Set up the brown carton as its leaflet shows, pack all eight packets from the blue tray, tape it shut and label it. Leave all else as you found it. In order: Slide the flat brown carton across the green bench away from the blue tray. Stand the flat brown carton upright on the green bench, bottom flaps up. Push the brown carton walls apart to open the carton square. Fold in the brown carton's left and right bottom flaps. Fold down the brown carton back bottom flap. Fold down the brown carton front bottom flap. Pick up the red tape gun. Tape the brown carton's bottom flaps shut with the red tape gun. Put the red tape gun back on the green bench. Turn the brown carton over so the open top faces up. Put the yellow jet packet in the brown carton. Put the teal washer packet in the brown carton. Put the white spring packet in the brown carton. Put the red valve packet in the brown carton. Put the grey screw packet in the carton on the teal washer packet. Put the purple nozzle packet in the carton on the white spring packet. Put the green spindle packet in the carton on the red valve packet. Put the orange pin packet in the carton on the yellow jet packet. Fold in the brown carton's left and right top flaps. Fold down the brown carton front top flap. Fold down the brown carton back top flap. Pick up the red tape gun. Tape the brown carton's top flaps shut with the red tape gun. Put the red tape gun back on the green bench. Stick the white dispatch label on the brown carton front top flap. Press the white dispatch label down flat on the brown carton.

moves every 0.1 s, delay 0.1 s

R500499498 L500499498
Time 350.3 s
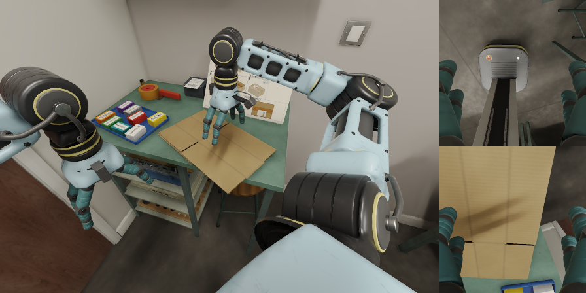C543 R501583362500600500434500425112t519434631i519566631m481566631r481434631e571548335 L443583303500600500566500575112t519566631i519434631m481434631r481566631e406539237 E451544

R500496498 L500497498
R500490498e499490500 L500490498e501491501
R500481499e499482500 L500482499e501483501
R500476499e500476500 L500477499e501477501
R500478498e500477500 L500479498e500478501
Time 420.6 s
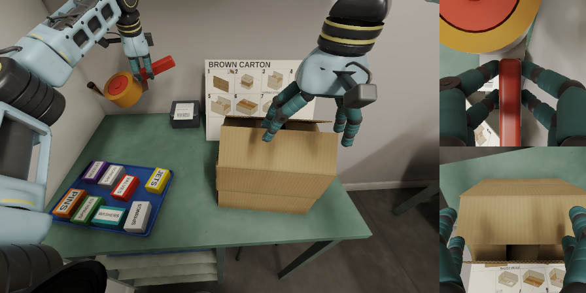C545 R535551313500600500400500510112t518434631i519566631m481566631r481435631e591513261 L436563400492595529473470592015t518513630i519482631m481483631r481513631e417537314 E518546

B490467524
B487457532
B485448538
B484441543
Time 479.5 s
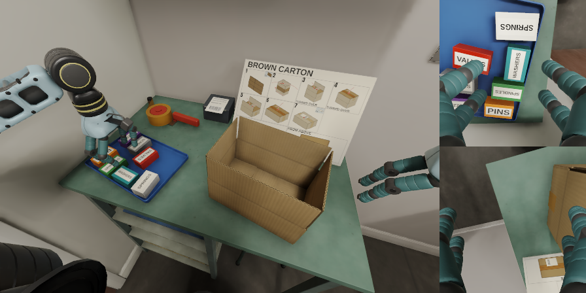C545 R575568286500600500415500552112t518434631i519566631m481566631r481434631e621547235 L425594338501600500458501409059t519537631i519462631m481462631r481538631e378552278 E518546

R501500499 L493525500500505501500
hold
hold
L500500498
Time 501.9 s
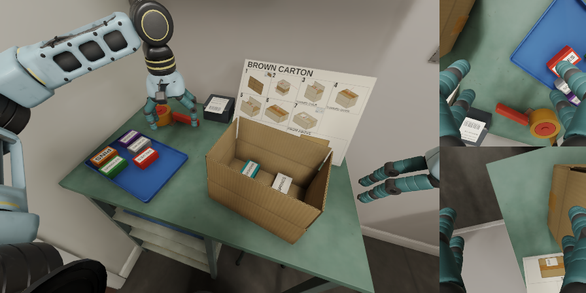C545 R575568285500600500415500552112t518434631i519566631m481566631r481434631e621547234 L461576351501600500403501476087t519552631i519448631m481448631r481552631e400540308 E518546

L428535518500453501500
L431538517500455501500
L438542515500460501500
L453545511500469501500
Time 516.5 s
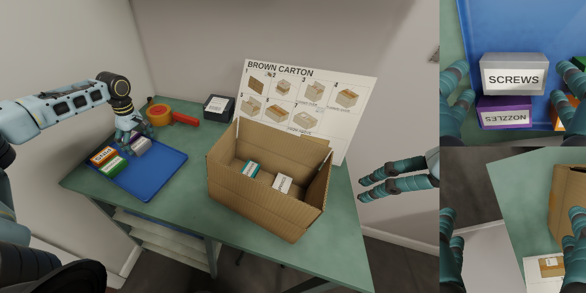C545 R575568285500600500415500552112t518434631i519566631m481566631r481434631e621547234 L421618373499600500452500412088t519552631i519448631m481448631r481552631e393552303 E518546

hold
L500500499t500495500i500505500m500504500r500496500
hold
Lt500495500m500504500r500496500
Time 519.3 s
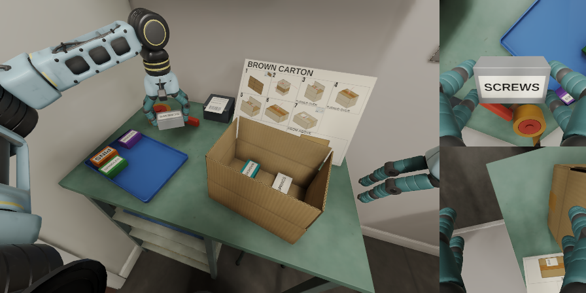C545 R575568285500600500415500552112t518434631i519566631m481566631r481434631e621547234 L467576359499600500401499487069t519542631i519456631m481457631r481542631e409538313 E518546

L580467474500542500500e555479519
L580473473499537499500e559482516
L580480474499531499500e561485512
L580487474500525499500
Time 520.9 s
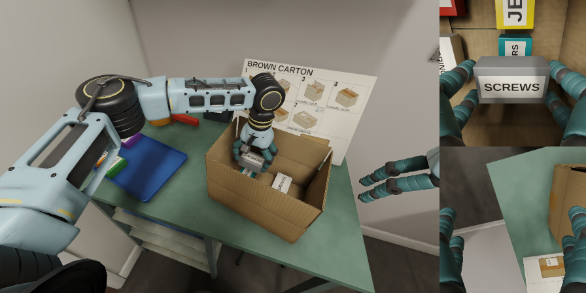C545 R575567285500600500415500552112t518434631i519566631m481566631r481434631e620546234 L522607342500600500415500553069t519542631i519456631m481457631r481542631e448547323 E518546

hold
hold
hold
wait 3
L497499500
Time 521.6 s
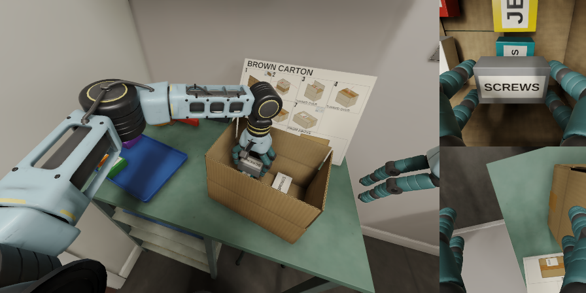C545 R575567285500600500415500552112t518434631i519566631m481566631r481434631e620546234 L522609342500600500415500552069t519542631i519456631m481457631r481542631e448548323 E518546

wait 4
Lt500494500i500509500m500509500r500491500
Lt500501500i500501500m500501500r500501500
Lt500502500i500498500m500498500r500502500
Lt500504500i500496500m500496500r500504500
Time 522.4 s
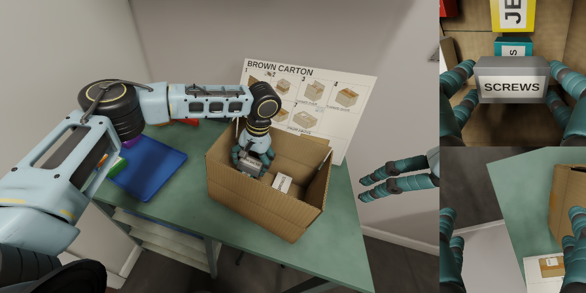C545 R575567285500600500415500552112t518434631i519566631m481566631r481434631e620546234 L522609342500600500415500552073t519544631i519455631m481455631r481544631e448548323 E518546

Lt500507500i500493500m500493500r500506500
hold
Lt500503500i500498500m500497500
hold
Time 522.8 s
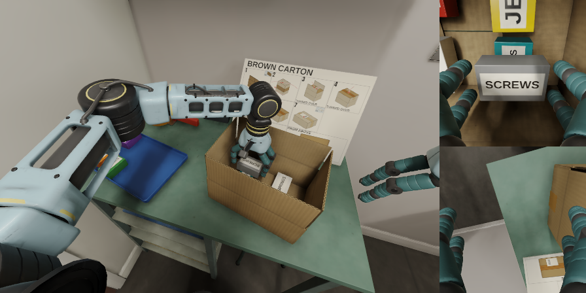C545 R575567285500600500415500552112t518434631i519566631m481566631r481434631e620546235 L522609342500600500415500552084t519550631i519449631m481449631r481550631e448548323 E518546

L499490499m500501500
L499472499
L499450499
L499432499e503470496
L499421499e505465494
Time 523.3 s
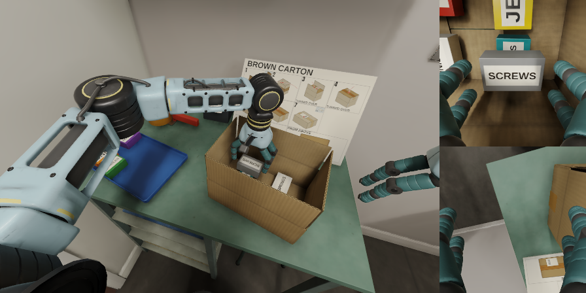C545 R575567285500600500415500552112t518434631i519566631m481566631r481434631e620546234 L522600342500600500415500552084t519550631i519450631m481450631r481550631e447543322 E518546

L498416499e508463492
L488421503t500488500i500511500m500511500r500489500e501467492
L469432510
L448452517500499500500t500495500i500510500m500510500r500490500
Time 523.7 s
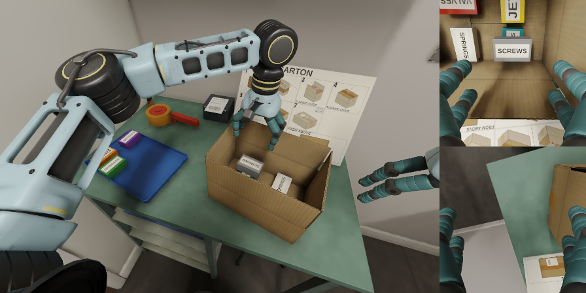C545 R575568285500600500415500552112t518434631i519566631m481566631r481434631e620547234 L520574343500600500415500553073t519544631i519454631m481455632r481545632e447532320 E518546

L429474524t500497500i500504500m500504500r500496500
L419493527500498500500t500497500i500502500m500502500e440505496
L415505529500498501500t500492499i500508499m500507499r500493499e439509493
L415512529500497501500t500498500i500504500m500504500r500496500e442512490
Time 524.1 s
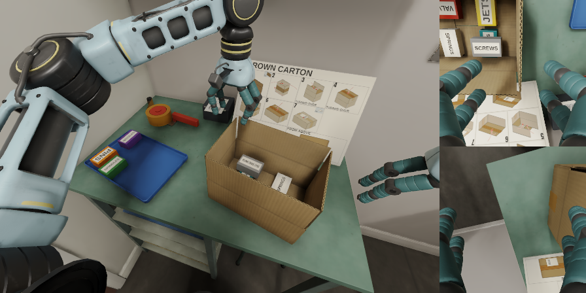C545 R575568285500600500415500552112t518434631i519566631m481566631r481434631e621547234 L499565351501600500414501551061t519538631i519461631m481461631r481539632e429532319 E518546

L416517529t500501500i500499500m500499500r500500499e446515487
L416521529500497501500i500497500m500497500r500502500e450517485
L417524528500497501500t500502500e454519483
L417525528500497501500m500499500r500501500e460518483
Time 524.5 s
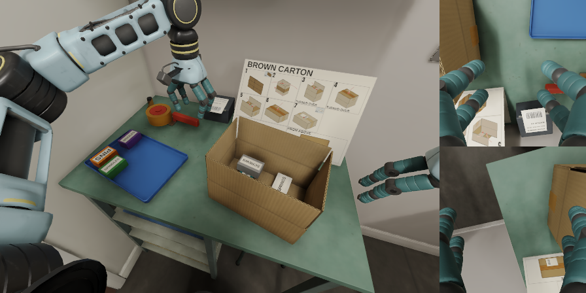C545 R575568285500600500415500552112t518434631i519566631m481566631r481434631e621547234 L472570360501600500413501549058t519537631i519462631m481462631r481537631e412537314 E518546

L417526528500497501500e466516483
L417527528500497501500e471514483
L417527528500497501500
L418527528500497501500
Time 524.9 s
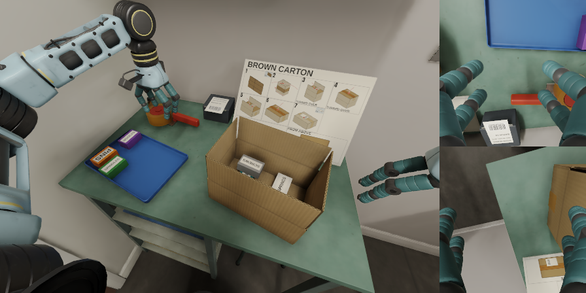C545 R575568285500600500415500552112t518434631i519566631m481566631r481434631e621547234 L446578370501600500411501546060t519538631i519462631m481462631r481538631e401542309 E518546

L418526528501497501500
L422529526501497502500
L429534523501497502500
L444540518
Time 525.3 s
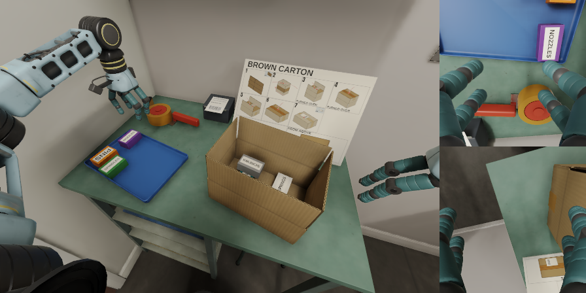C545 R575567285500600500415500552112t518434631i519566631m481566631r481434631e621547234 L421587379501600499410501543060t519538631i519462631m481462631r481538631e399545307 E518546

L464544511
L481539505e500508500
L492525501e500504501
L497511499
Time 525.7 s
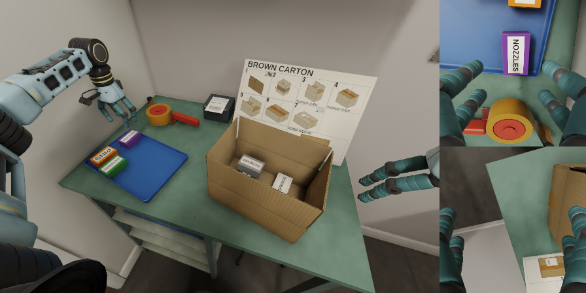C545 R575567285500600500415500552112t518434631i519566631m481566631r481434631e621547234 L409600383500600499409501542060t519538631i519462631m481462631r481538631e399549307 E518546

hold
hold
hold
hold
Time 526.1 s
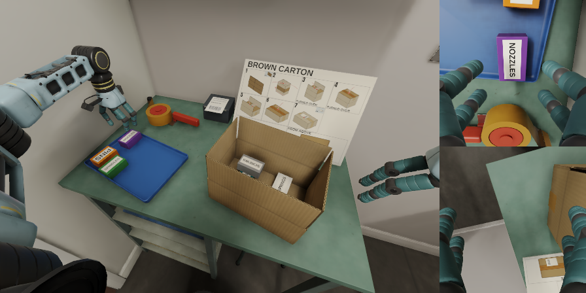C545 R575568285500600500415500552112t518434631i519566631m481566631r481434631e621547234 L408602384500600500409500542060t519538631i519462631m481462631r481538631e398549307 E518546

hold
L501499499
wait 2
L501514498
L500528498500499500500
L500537498
L499537499
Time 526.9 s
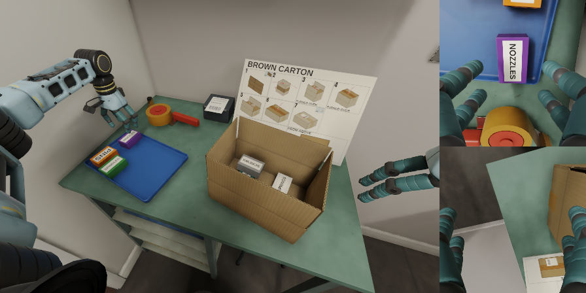C545 R575568285500600500415500552112t518434631i519566631m481566631r481434631e621547234 L408607383500600500409500542060t519538631i519462631m481462631r481538631e398551307 E518546

L500532499
L500527499
L501518499
hold
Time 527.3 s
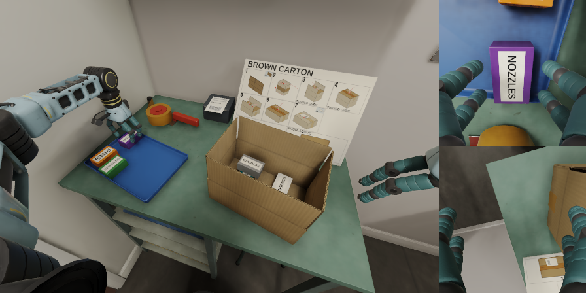C545 R575568285500600500415500552112t518434631i519566631m481566631r481434631e621547234 L408618384500600500409500541060t519538631i519462631m481462631r481538631e399554308 E518546

hold
Lt500495500i500505500m500505500r500495500
L500499498
Lt500495500i500505500m500505500r500495500
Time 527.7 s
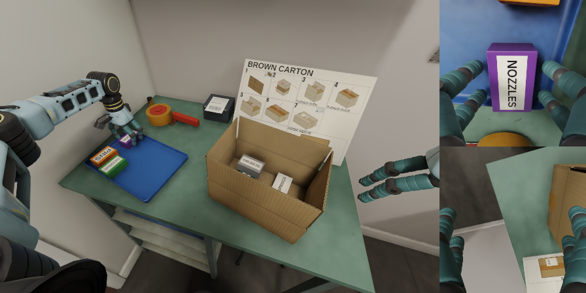C545 R575568285500600500415500552112t518434631i519566631m481566631r481434631e621547234 L408619384500600500409500541056t519536631i519464631m481464631r481536631e399555308 E518546

Lt500495500i500505500m500505500r500495500
Lt500495500i500505500m500505500r500495500
Lt500495500i500505500m500505500r500495500
Lt500495500i500505500m500505500r500495500
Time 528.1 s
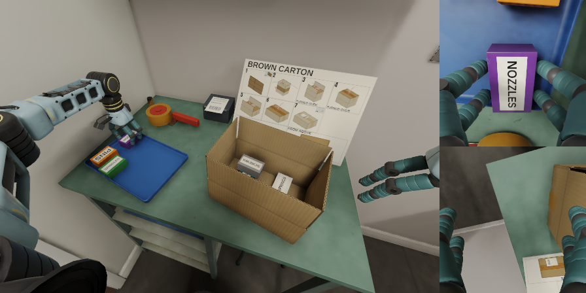C545 R575568285500600500415500552112t518434631i519566631m481566631r481434631e621547234 L408619383500600500409500541044t519530631i519469631m481469631r481530631e399555308 E518546

Lt500499500i500501500m500501500r500499500
Lt500496499i500507499m500507499r500493499
Lt500492498i500514497m500514497r500487497
Lt500489497i500518495m500518495r500483495
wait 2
L501481499r500484496
L502462499
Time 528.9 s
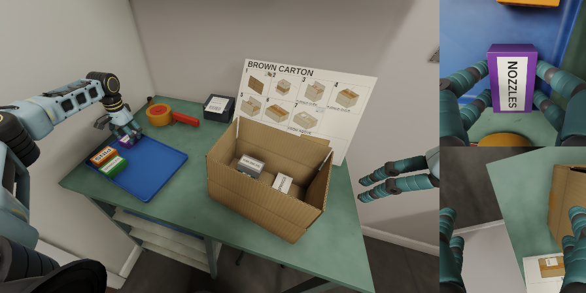C545 R575568285500600500415500552112t518434631i519566631m481566631r481434631e621547234 L408619383500600500409500541040t519528631i519471631m481471631r481528631e399554308 E518546

L507443497
L515435492
L534438484500501500500e497480496
L552446477500502500500
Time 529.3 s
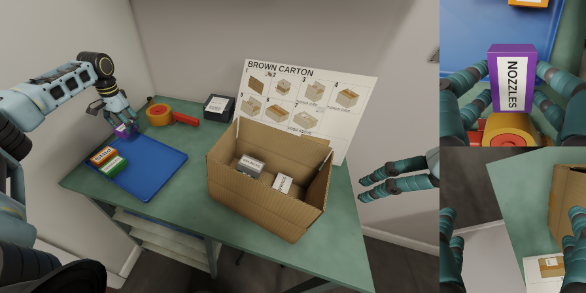C545 R575568285500600500415500552112t518434631i519566631m481566631r481434631e621547234 L413600382500600500409500541040t519528631i519471631m481471631r481528631e397549306 E518546

L567455472500503500500
L575462469499503500500
L578465467499503500500
L579467467499503500500e517485511
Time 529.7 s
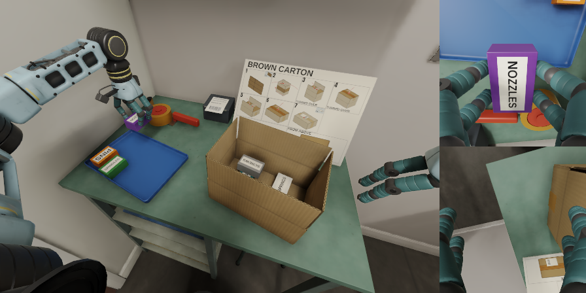C545 R575568285500600500415500552112t518434631i519566631m481566631r481434631e621547234 L435587373499600501410499544040t519528631i519471631m481471631r481528631e398545307 E518546

L578467466499504499500
L579467466499504499500
L579467466499504499500
L579467467
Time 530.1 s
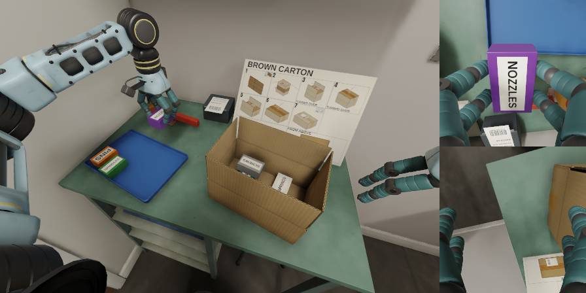C545 R575568285500600500415500552112t518434631i519566631m481566631r481434631e621547234 L460577363500600500412499548040t519528631i519471631m481471631r481528631e406540311 E518546

L579470467500503500500e545481519
L579472466500503499500e549480517
L579478466e553482515
L579483466499502499500e557484512
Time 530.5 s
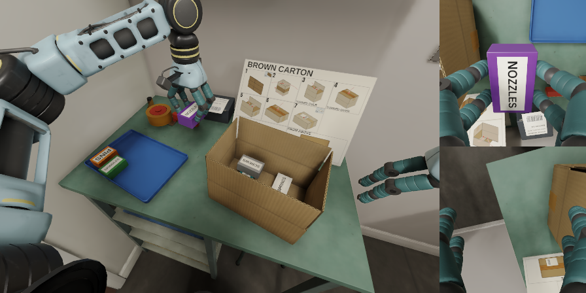C545 R575568285500600500415500552112t518434631i519566631m481566631r481434631e621547234 L485568353499600501414499550040t519528631i519471631m481471631r481528631e421534317 E518546

L578489466e560486509
L578493467e563488505
L578496467500501499500e565491501
L578498466e568494497
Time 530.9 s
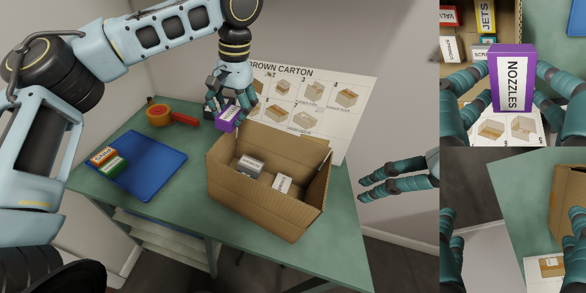C545 R575568285500600500415500552112t518434631i519566631m481566631r481434631e620547234 L510565342499600500414499551040t519528631i519471631m481471631r481528631e440529319 E518546

L578499466500501499500e570494491
L576502467e571497485
L569516470500501499500e564504484
L558533474e552514487
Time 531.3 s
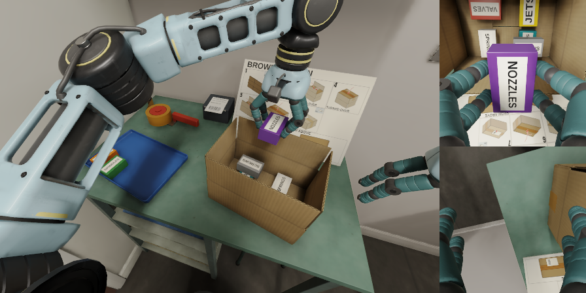C545 R575568285500600500415500552112t518434631i519566631m481566631r481434631e620547234 L535565332499600500415499552040t519528631i519471631m481471631r481528631e462528316 E518546

L539553482e531523496
L520567490e513529504
L506576496
L500577498
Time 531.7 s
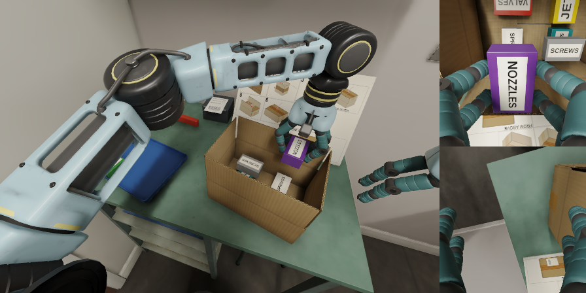C545 R575568285500600500415500552112t518434631i519566631m481566631r481434631e620547235 L545585328499600500415499553040t519528631i519471631m481471631r481528631e469536316 E518546

L499567498
L499555498
L499541499
L498530499
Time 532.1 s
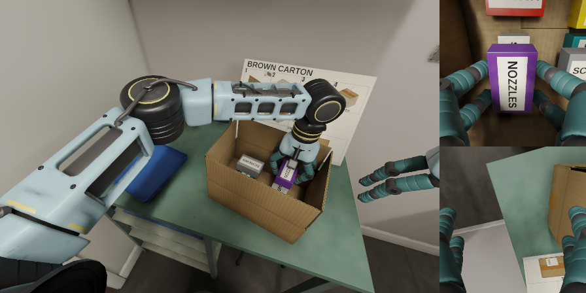C545 R575568285500600500415500552112t518434631i519566631m481566631r481434631e620547234 L545605328500600500415500553040t519528631i519471631m481471631r481528631e469546317 E518546

L498518499
hold
L499502499
hold
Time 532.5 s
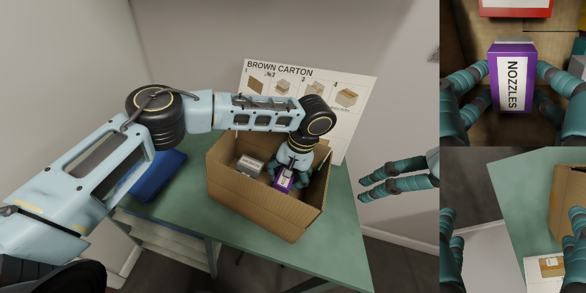C545 R575568285500600500415500552112t518434631i519566631m481566631r481434631e620547234 L545610328500600500415500553040t519528631i519471631m481471631r481528631e469548318 E518546

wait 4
L497498500e500497500
Le500497500
hold
L498499499
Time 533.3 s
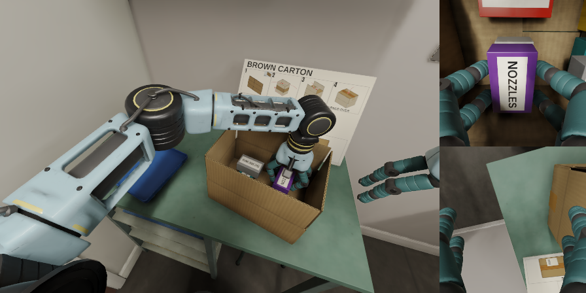C545 R575568285500600500415500552112t518434631i519566631m481566631r481434631e620547234 L545610328500600500415500553040t519528631i519471631m481471631r481528631e469548318 E518546

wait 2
Lt500492498i500513497m500513497r500488497
Lt500497499i500504499m500504499r500496499
Lt500501500i500499500m500499500r500501500
Lt500503500i500497500m500497500r500503500
Lt500505500i500495500m500495500r500505500
Lt500507500i500493500m500493500r500507500
Lt500505500i500496500m500495500r500505500
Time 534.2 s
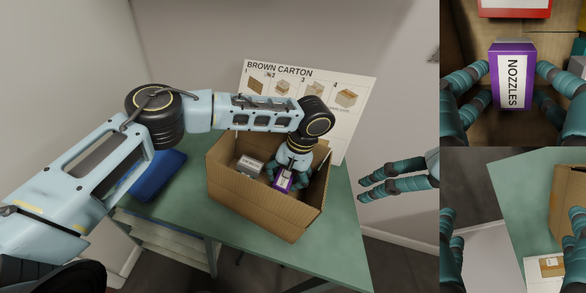C545 R575568285500600500415500552112t518434631i519566631m481566631r481434631e620547234 L544610328500600500415500553049t519532631i519467631m481467631r481532631e469548318 E518546

hold
L498497500
L498481499
L498460499
